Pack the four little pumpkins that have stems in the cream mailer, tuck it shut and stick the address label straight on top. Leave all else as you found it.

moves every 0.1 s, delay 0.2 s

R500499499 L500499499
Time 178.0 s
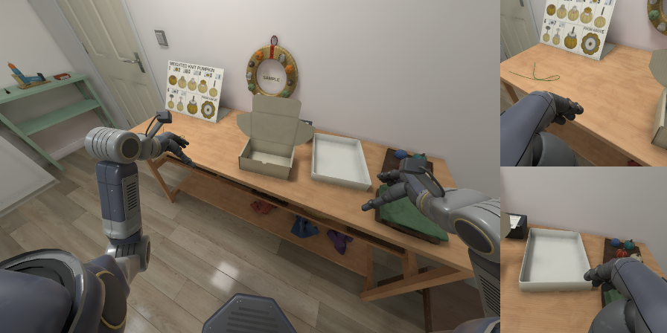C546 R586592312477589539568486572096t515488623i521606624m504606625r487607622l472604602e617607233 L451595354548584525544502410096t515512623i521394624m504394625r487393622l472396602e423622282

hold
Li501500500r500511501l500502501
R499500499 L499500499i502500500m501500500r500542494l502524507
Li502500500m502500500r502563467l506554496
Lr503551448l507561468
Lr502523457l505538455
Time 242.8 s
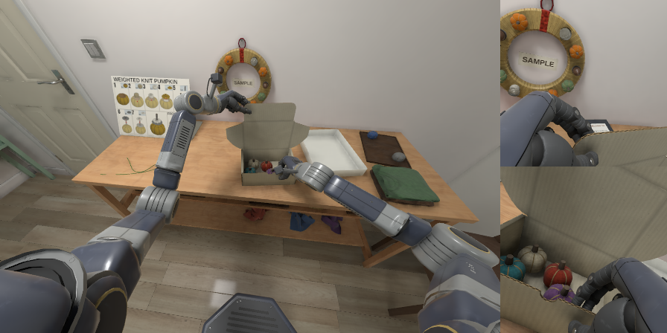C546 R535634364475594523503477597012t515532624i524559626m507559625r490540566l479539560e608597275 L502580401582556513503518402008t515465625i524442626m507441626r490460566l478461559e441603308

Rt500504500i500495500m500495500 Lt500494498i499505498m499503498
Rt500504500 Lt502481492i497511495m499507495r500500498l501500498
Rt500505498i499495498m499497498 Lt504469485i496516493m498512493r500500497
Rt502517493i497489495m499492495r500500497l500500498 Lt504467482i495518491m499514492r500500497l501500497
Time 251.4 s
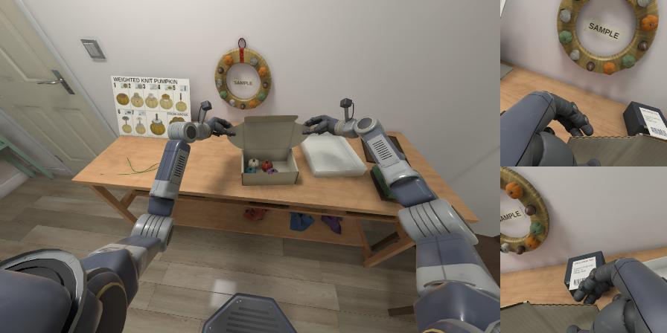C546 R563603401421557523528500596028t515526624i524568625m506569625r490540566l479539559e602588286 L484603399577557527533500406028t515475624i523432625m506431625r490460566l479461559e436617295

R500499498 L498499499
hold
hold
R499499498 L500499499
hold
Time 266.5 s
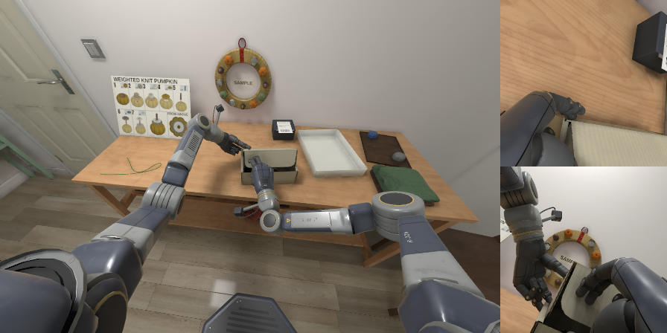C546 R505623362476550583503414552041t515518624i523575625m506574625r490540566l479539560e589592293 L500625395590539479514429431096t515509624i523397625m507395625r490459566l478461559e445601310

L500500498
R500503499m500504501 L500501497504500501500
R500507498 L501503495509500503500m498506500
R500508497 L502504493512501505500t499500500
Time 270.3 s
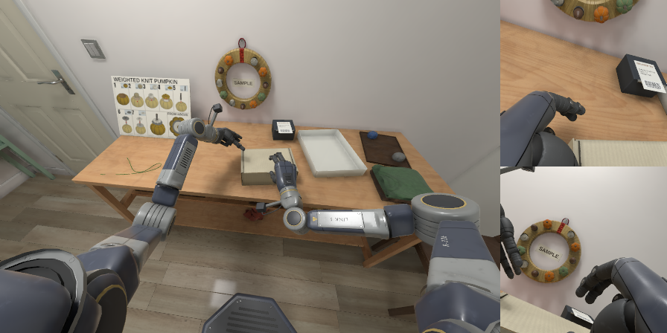C546 R527618362481552583506416554042t515518624i523575625m506576625r490540566l479539560e604583286 L493616395579562499519475405096t514509624i523397625m506397625r490459566l478461559e437612300

R530497527497511500500e500494502
R527500524496512500500e496498504
R529501527496511500500e496498504
R534500531497509500500e497496504
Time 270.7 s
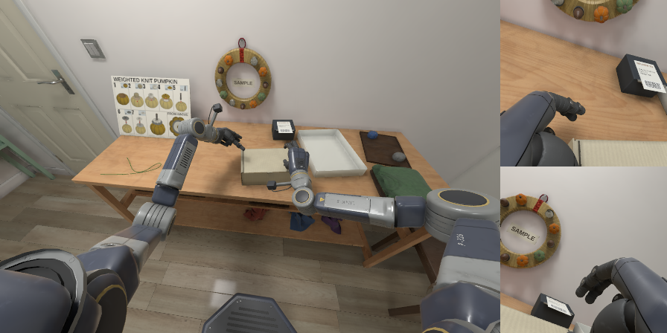C546 R542616376493556583515419556042t515518624i523575625m506576625r490540566l479539560e606579286 L493616395579562499519475405096t514509624i523397625m506397625r490459566l478461559e437612300

R536499532498507500500e498496503
R536498532498506500500e497495504
R533498529498506500500e495496505
R529498525499505500500e494496506
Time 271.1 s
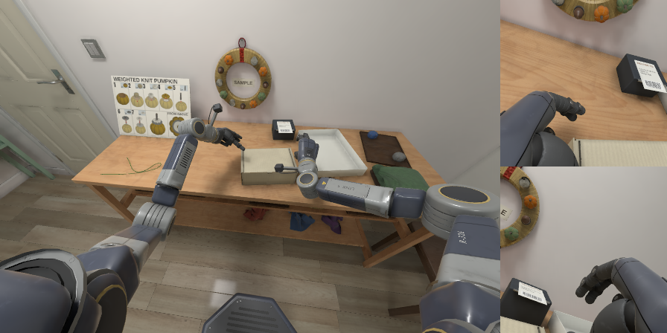C546 R557616389505560580523422558042t515518624i523575625m506576625r490540566l479539560e605577287 L493616394579562499519475405096t514509624i523397625m506397625r490459566l478461559e437612300

R521499518499503500500e494499506
R514499511499502499500
R507498505
R502499501500501500500
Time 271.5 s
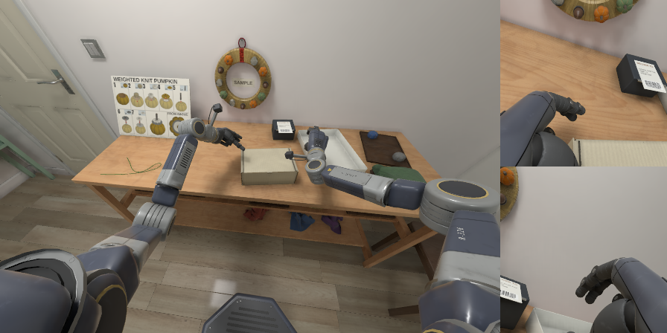C546 R570616400510562578527423558042t515518624i523575625m506576625r490540566l479539560e604575289 L493616394579562499519475405096t514509624i523397625m506397625r490459566l478461559e437612300

hold
hold
R500499498 B500499501
B501493506
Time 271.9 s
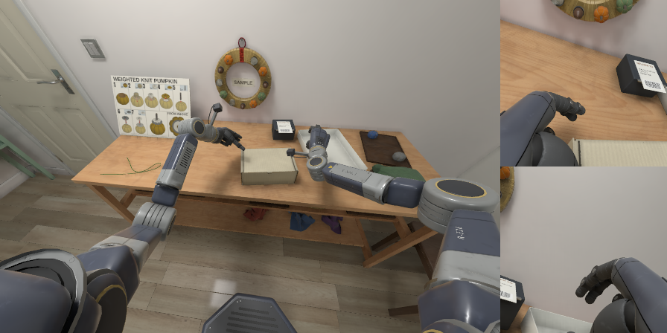C546 R572616402511563577528424558042t515518624i523575625m506576625r490540566l479539560e603575289 L493616394579562499519475405096t514509624i523397625m506397625r490459566l478461559e437612300

B504483517
B507470530
B510459540
B512450548
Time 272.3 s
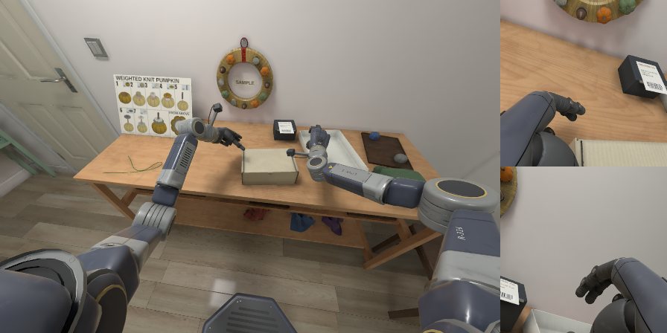C546 R572616402512563577527423558042t515518624i523575625m506576625r490540566l479539560e605575289 L493616395579561499519475405096t514509624i523397625m506397625r490459566l478461559e439612301

B515443555
B516440559
B516439560
B515441558
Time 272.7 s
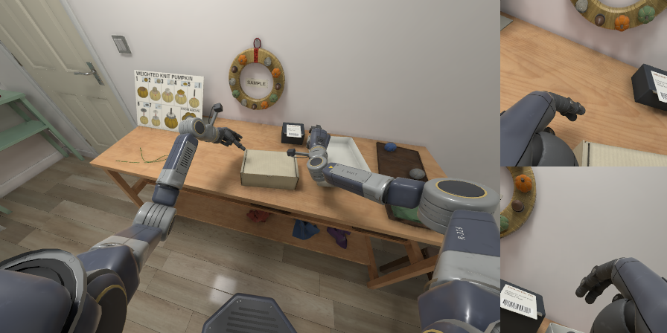C546 R572616402512563577528423558042t515518624i523575625m506576625r490540566l479539560e605575292 L493616395579562499519475405096t514509624i523397625m506397625r490459566l478461559e439612300

B514445555
B512452548
B510461539
B507472528
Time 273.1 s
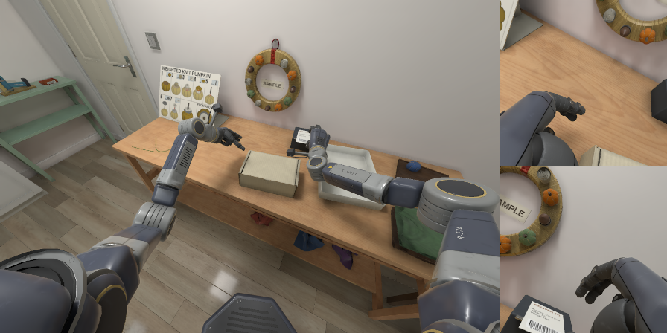C546 R571616402511563577528424558042t515518624i523575625m506576625r490540566l479539560e602575289 L493616395579562499519475405096t514509624i523397625m506397625r490459566l478461559e437612301

B504484516
hold
hold
hold
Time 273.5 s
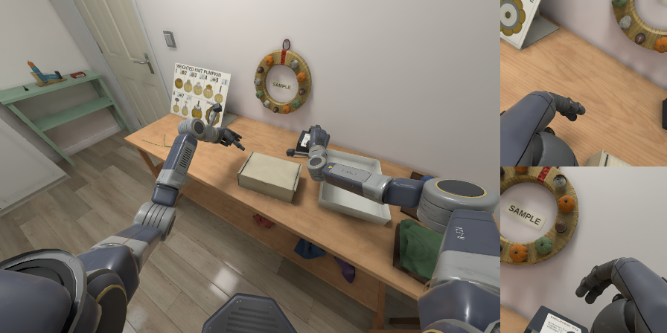C546 R571616402511563577528424558042t515518624i523575625m506576625r490540566l479539560e602575289 L492616394579562499519475405096t514509624i523397625m506397625r490459566l478461559e436612300

hold
hold
hold
hold
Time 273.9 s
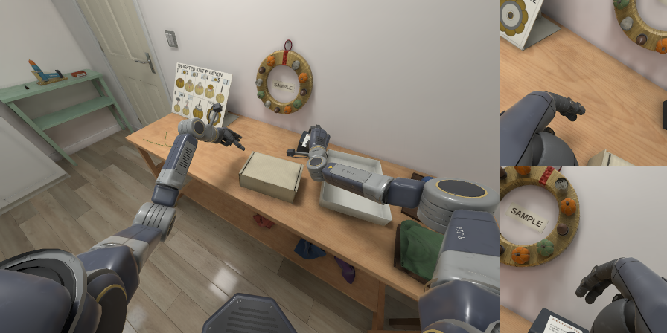C546 R572616402512563577527423558042t515518624i523575625m506576625r490540566l479539560e604575289 L493616394579561499519475405096t514509624i523397625m506397625r490459566l478461559e438612301

hold
R500506498
R502515497
R503524496
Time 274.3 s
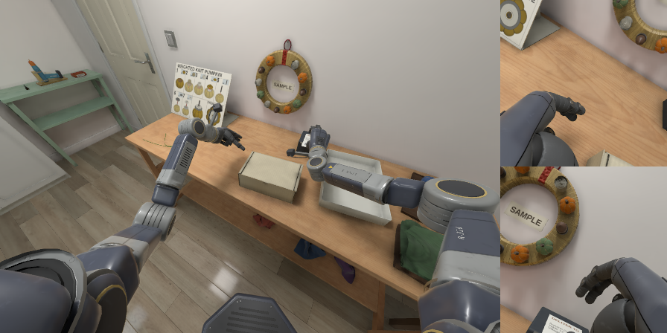C546 R572616402511563577528423558042t515518624i523575625m506576625r490540566l479539560e603575289 L493616394579562499519475405096t514509624i523397625m506397625r490459566l478461559e437612300

R504528496500501500500e493517501
R503526496e492514502
R501519497e493511502
R500510498
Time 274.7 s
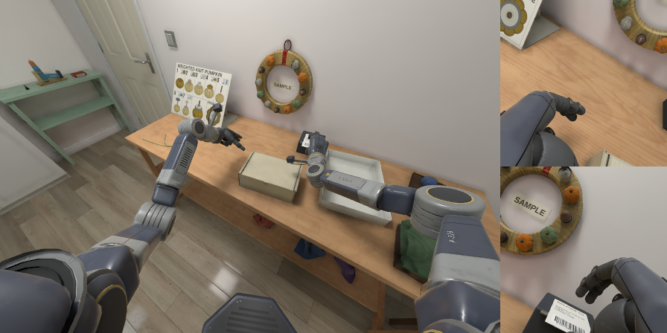C546 R573626401512563577528424558042t515518624i523575625m506576625r490540566l479539560e602581289 L493616394579562499519475405096t514509624i523397625m506397625r490459566l478461559e437612300

hold
hold
hold
R503499506t500505500i500495500m500495500
R505500513
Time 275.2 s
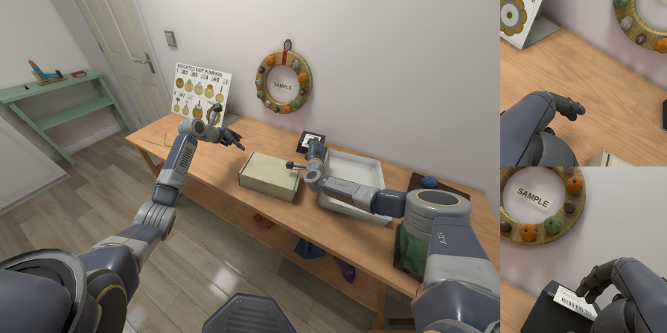C546 R573631400512563577528424558042t515518624i523575625m506576625r490540566l479539560e601584289 L493616394579562499519475405096t514509624i523397625m506397625r490459566l478461559e437612300

R506500515t500505500i500495500m500495500
R506499513i500499500m500499500
R504499507t501511498i500494499m500494499r500500498l500501498
R501499501t500503500i500498500m500498500r499500500l500500499
